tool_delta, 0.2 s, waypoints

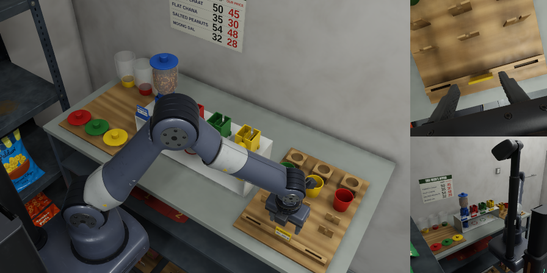R 238 959 643, 11 98 16, 82 0 -57, 68. Base. Camera 1053, 0 69 72, 100 -1 0

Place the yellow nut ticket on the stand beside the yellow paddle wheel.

R498502510500501500500 B500500500
